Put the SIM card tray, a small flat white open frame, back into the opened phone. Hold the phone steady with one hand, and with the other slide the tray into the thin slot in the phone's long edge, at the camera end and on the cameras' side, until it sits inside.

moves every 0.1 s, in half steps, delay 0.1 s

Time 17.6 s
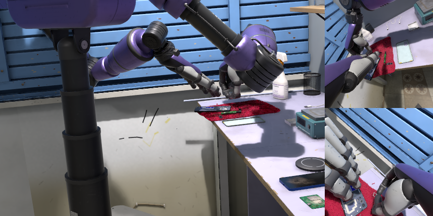C514 R566617740494600499460498592000t529572695i531599698m512578612r483574601l462572592e568557593 L516612691490599497423490437052t597318630i547249669m508232678r469246671l430285649e408572746

R493498503499466504500 L537522479e532470529
R494500501500466502500 L524522485495500495500e521474533
R494504499500466502500 L513526492e515478538
R494508497500466502500 L505530497e505484537
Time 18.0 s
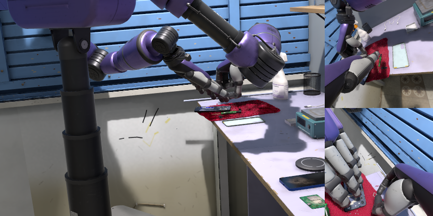C514 R565617741493600498436497577000t529572695i531599698m512578612r483574601l462572592e570555602 L522617687491599495423490436052t597318630i547249669m508232678r469246671l430285649e416566750

R496510497500466502500 L498534498e492498527
R497512495498466500500 L496532499496500497500e486506516
R495514491498466500500 L496528501
R495512491498466500500 L498520500
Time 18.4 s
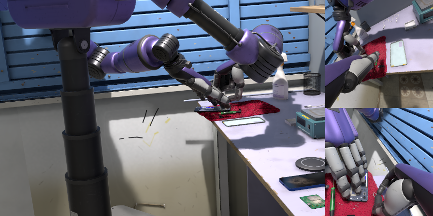C514 R564620739493600497417496556000t529572695i531599698m512578612r483574601l462572592e572554612 L523624687492600494423490437052t597318630i547249669m508231677r469246671l430285649e415566752

R497512492498470500500 L496516499m500501502
R499510494498476500500
R499506494498486500500 L498508500
Lm500503504
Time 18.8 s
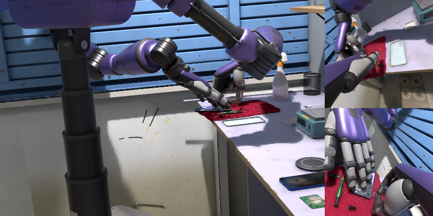C514 R564623738494600495408496539000t529572695i531599698m512578612r483574601l462572592e572553618 L523626687495600496423493436053t597318630i547249669m508230676r469246671l430285649e414567752

R498500498498500500500
R500498500
Lm500502502
Lm500504504
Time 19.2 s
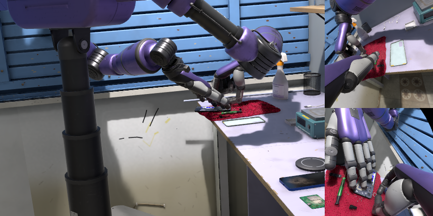C514 R564623738494600495408496539000t529572695i531599698m512578612r483574601l462572592e573552619 L523626687495600496423493436053t597318630i547249669m508230677r469246671l430285649e414567752

R498498498500500498500 Lm500503503
R498502498 Lm500504505
R500504498500498498500 Lm500505505
R501502496500498498500
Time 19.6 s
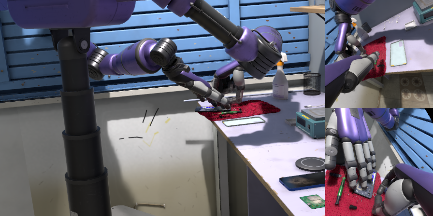C514 R564624737495600495408498538000t529572695i531599698m512578612r483574601l462572592e573552619 L523626687495600496423493436052t597318630i547249669m508230677r469246671l430285649e414567752

R500500498 Lm500505505
R499500496 Lm500505506
R499500494
R499498494
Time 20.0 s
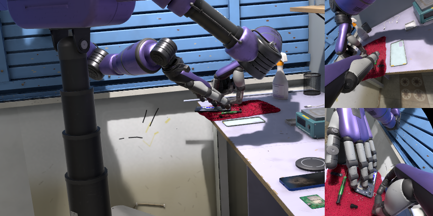C514 R564624737496600495407498538000t529572695i531599698m512578612r483574601l462572592e573552618 L523626687495600496423493436052t597318630i547249669m508231677r469246671l430285649e414567752

R499498496 Lm500505506
R498500498 Lm500506507
hold
R498502498
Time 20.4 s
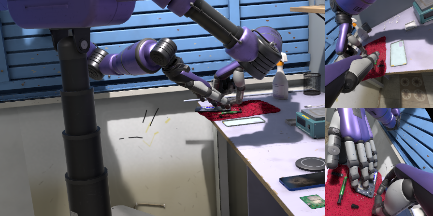C514 R564624737496600495407498538000t529572695i531599698m512578612r483574601l462572592e573553618 L523625688495600496423494436052t597318630i547249669m508231678r469246671l430285649e414567752

R498502498
hold
hold
hold
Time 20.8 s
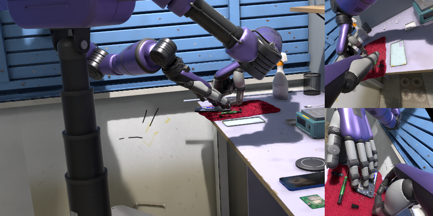C514 R564625736496600495407498538000t529572695i531599698m512578612r483574601l462572592e572553618 L523625687495600496423494437052t597318630i547249669m508232678r469246671l430285649e414567752

R500498500
R500496502
R500494502
R498494498
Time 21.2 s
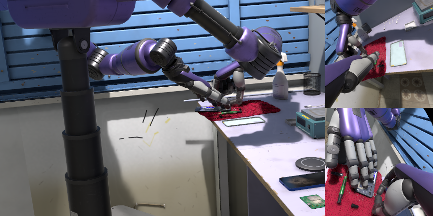C514 R564624737496600495407498538000t529572695i531599698m512578612r483574601l462572592e572553618 L523625687495600496423494437052t597318630i547249669m508232678r469246671l430285649e414567752

R497496495
R497498493
hold
R499500496
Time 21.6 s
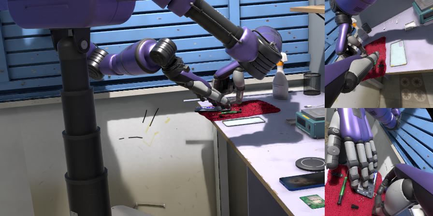C514 R564624736496600495407498538000t529572695i531599698m512578612r483574601l462572592e573553617 L523625687495600496423494437052t597318630i547249669m508232678r469246671l430285649e414567752

hold
R498502498
R498502498 Lm499505506
R498502498
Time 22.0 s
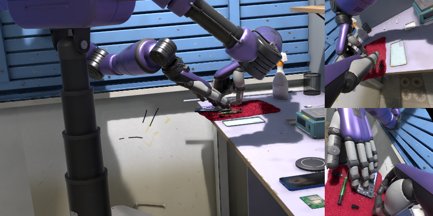C514 R564624736496600494407498538000t529572695i531599698m512578612r483574601l462572592e572553617 L523625687495600496423494437052t597318630i547249669m508232679r469246671l430285649e414567752

R500500498
hold
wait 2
Lm499504504
hold
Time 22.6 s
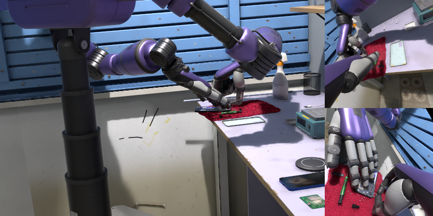C514 R564625736496600495407498538000t529572695i531599698m512578612r483574601l462572592e572553617 L523625687495600496423494437052t597318630i547249669m508232679r469246671l430285649e414567752

R498500500
hold
hold
R500498500
hold
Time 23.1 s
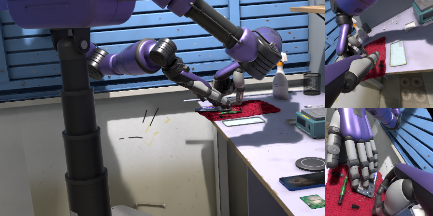C514 R564625736496600495407498538000t529572695i531599698m512578612r483574601l462572592e572553617 L523625687495600496423494437052t597318630i547249669m508232679r469246671l430285649e414567752

hold
R500498498500492498500
R500496498500484498500
R500496502500488500500
R501496506 Lm498503504
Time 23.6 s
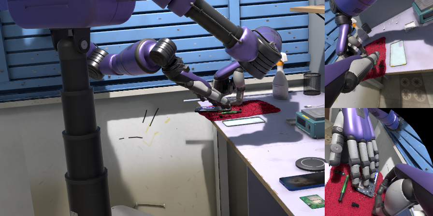C514 R564624736497600495405498531000t529572695i531599698m512578612r483574601l462572592e573552620 L523625687495600496423494437052t597318630i547249669m508232679r469246671l430285649e414567752

R501496506
R499496506
R499498504
R500498502
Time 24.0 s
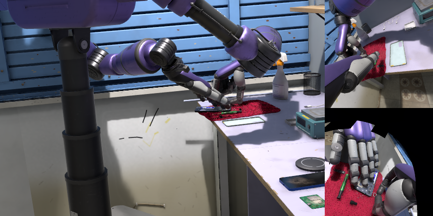C514 R564624738496600494405498530000t529572695i531599698m512578612r483574601l462572592e573552622 L523625687495600496423494437052t597318630i547249669m508232679r469246671l430285649e414567752

Lm499504503
hold
hold
Lm499504505
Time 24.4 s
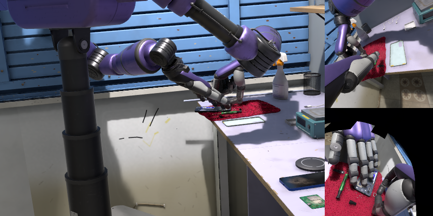C514 R564624738496600494405498530000t529572695i531599698m512578612r483574601l462572592e573552623 L523626687495600496423494437052t597318630i547249669m508232678r469246671l430285649e414567752

hold
R499498496500504500500 Lm499505506
R497498492500510500500 Lm499504505
R497498492502512500500
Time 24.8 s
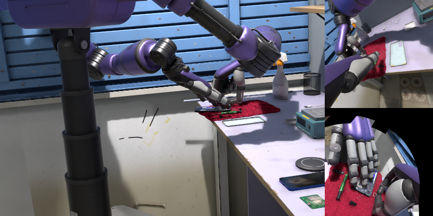C514 R564624737496600494406499534000t529572695i531599698m512578612r483574601l462572592e573552620 L523625687495600496423494437052t597318630i547249669m508232678r469246671l430285649e414567752

R497498492502510500500 L496506499
R499498494502508502500
hold
R497500493500502500500
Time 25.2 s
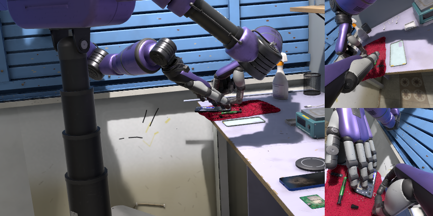C514 R564623737495600496408497539000t529572695i531599698m512578612r483574601l462572592e572553616 L523625687495600496423494437052t597318630i547249669m508232678r469246671l430285649e414567752

R497500493
R497500493
hold
hold
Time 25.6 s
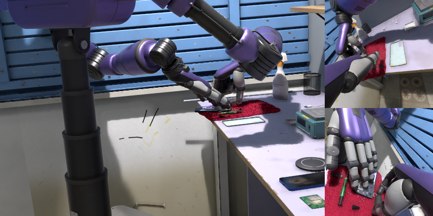C514 R564624736496600496408498540000t528572695i531599698m512578612r483574601l462572592e572553615 L523625687495600496423494437052t597318630i547249669m508232679r469246671l430285649e414567752

R498502498
R498504498 Lm498503504
hold
R500500498
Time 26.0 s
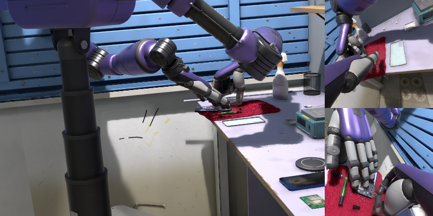C514 R564624736496600495408498540000t529572695i531599698m512578612r483574601l462572592e572553615 L523625687495600496423494437052t597318630i547249669m508232679r469246671l430285649e414567752

Lm498503503
Lm498502502
hold
Lm498503503
Lm498503503
R499500496
hold
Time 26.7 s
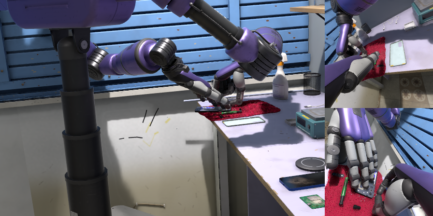C514 R564625735496600495408498540000t529572695i531599698m512578612r483574601l462572592e572553615 L523625687495600496422494437052t597318630i547249669m508232678r469246671l430285649e414567752

R501498496
hold
R502500498
R501500496 Lm498502502
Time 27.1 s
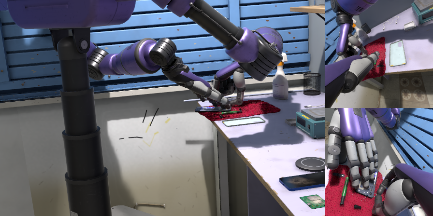C514 R564624735496600495408498540000t529572695i531599698m512578612r483574601l462572592e572553615 L523625687495600496422494437052t597318630i547249669m508232679r469246671l430285649e414567752

R499498496500496500500
R496498497500492500500
R494500499500490500500
R496500497500492500500 Lm497501502
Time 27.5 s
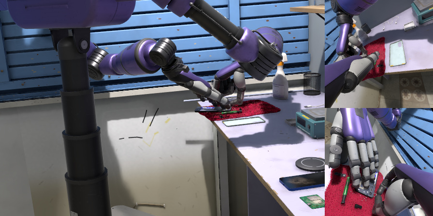C514 R564624735496600496407498536000t529572695i531599698m512578612r483574601l462572592e573553616 L523625687495600496422494437051t597318630i547249669m508232679r469246671l430285649e414567752

R498498498
hold
hold
Lm496502501
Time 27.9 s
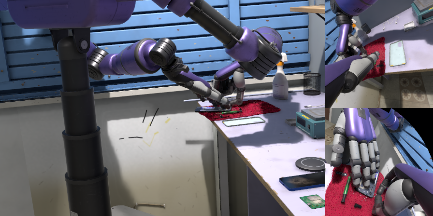C514 R564624735496600495406498534000t529572695i531599698m512578612r483574601l462572592e573553617 L523625687495600496422494437052t597318630i547249669m508232679r469246671l430285649e414567752

hold
R502498500500498500500
R501496504 L498506502495496507500m497502503
R501496508 Lm497503504
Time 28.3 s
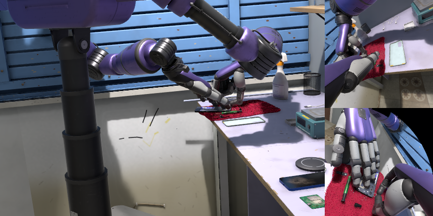C514 R564624735495600495406497533000t529572695i531599698m512578612r483574601l462572592e573552618 L523626687495600496422494437052t597318630i547249669m507231677r469246671l430285649e414567752

R501496506 Lm497503504
R501496504
hold
hold
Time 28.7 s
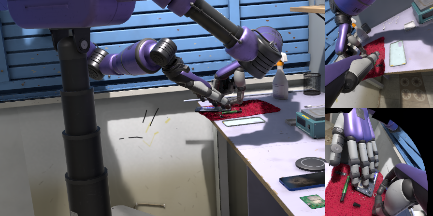C514 R564624736496600495406497533000t529572695i531599698m512578612r483574601l462572592e573552619 L523626687495600496423494437052t597318630i547249669m507231677r469246671l430285649e414566752

hold
R498498498500508500500
R497496495500514500500 Lm498504504
R499498496500512498500 Lm498504505
R499498496500508498500
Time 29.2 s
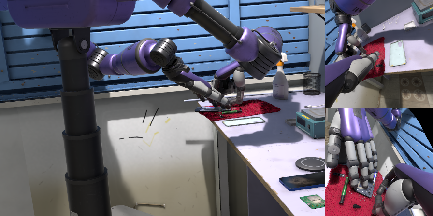C514 R564624736496600495408498539000t529572695i531599698m512578612r483574601l462572592e573553616 L523625687495600496423494437052t597318630i547249669m507231678r469246671l430285649e414566752

R497500495
R497500493502500502500 L496506501
hold
hold
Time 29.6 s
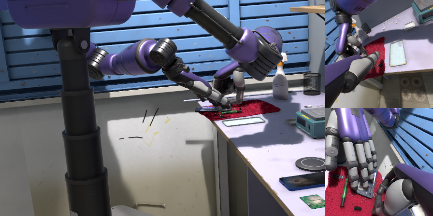C514 R564624735495600495409498541000t529572695i531599698m512578612r483574601l462572592e572553614 L523625687495600496423494437052t597318630i547249669m507231678r469246671l430285649e414567752

R498502498
hold
R498502498
R500502500
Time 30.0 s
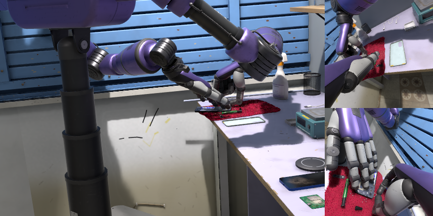C514 R564624735495600495409497541000t529572695i531599698m512578612r483574601l462572592e572553614 L523625687495600496423494437052t597318630i547249669m507231678r469246671l430285649e414567752

hold
hold
R499500496500502498500 Lm498504505
hold
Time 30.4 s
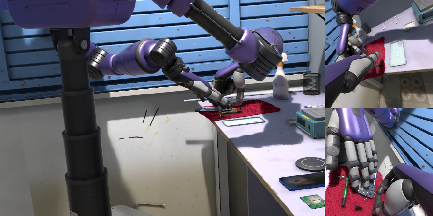C514 R564625735495600495409498541000t529572695i531599698m512578612r483574601l462572592e572553614 L523625687495600496423494437052t597318630i547249669m507231678r469246671l430285649e414567752

R501498496
R501500494 Lm498503503
R501500494 Lm498504503
R501500496 Lm498503502
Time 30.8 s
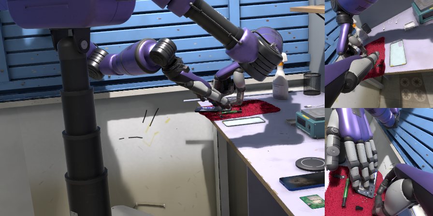C514 R564624735496600495409498542000t529572695i531599698m512578612r483574601l462572592e572553614 L523625687495600496423494437052t597318630i547249669m508232679r469246671l430285649e414567752

R501500496500498500500 Lm498504503
R501500496500496500500 Lm498504504
R497500495500492500500 Lm498505506
R495500495500488500500 Lm498506507
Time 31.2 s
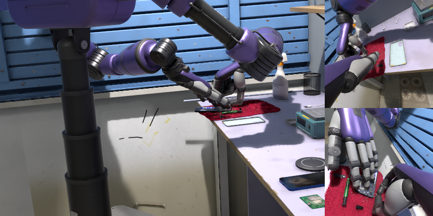C514 R564624734496600496408498540000t529572695i531599698m512578612r483574601l462572592e572553615 L523626687495600496423494437052t597318630i547249669m508232677r469246671l430285649e414567752

hold
Lm497505506
hold
hold
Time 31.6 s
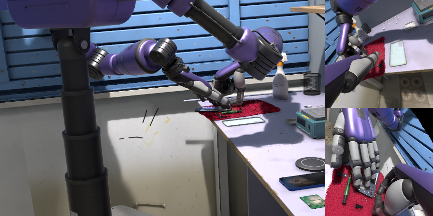C514 R564624734496600495407498536000t528572695i531599698m512578612r483574601l462572592e573553616 L523625687495600496423494437052t597318630i547249669m508232678r469246671l430285649e414566752

R500500498500510500500 Lm497504505
R502500500500518500500
R500500500500514500500
hold
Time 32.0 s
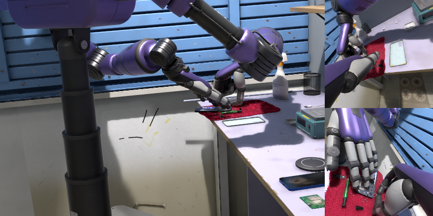C514 R564624735495600495410498544000t528572695i531599698m512578612r483574601l462572592e572553613 L523625687495600496423494437052t597318630i547249669m507231678r469246671l430285649e414567752

R496500497
R497500495
R501500494
hold
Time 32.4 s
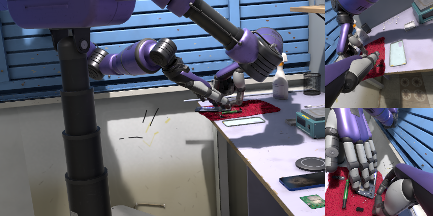C514 R564625734495600495410498544000t529572695i531599698m512578612r483574601l462572592e572554613 L523625687495600496423494437052t597318630i547249669m507232678r469246671l430285649e414567752

R503500496
R503500496
R501500496500496500500
R498500498500492500500
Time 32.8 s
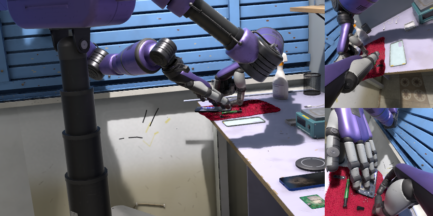C514 R564625734495600495410498543000t529572695i531599698m512578612r483574601l462572592e572553613 L523625687495600496423494437052t597318630i547249669m507232678r469246671l430285649e414566752

R496498497500488498500
R494498499500488498500
Lm498504504
R498500500500498500500
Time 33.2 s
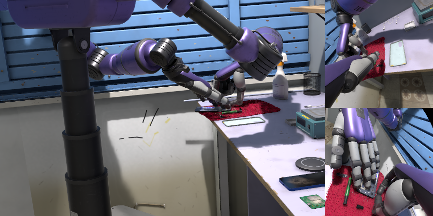C514 R564624734496600495407498536000t529572695i531599698m512578612r483574601l462572592e572553615 L523625687495600496423494437052t597318630i547249669m507232678r469246671l430285649e414566752

hold
hold
Rt501502499m500500502r500500501
Rt500497499i500500499m499499508r500497504l501499503
Rt500492500i500503500m499499507r500497511l501497510
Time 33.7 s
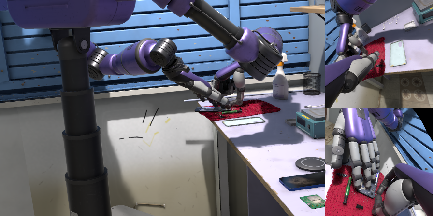C514 R564624734496600495407498536000t529572695i531599698m512578613r483574601l462572592e572553615 L523625687495600496423494437052t597318630i547249669m507232678r469246671l430285649e414567752

Rt500490501i499504500m499499513r500498508l501498507 Lm498504505
Rt500492501r500499505l500499504
Rm500500509r500500504l500500503
hold
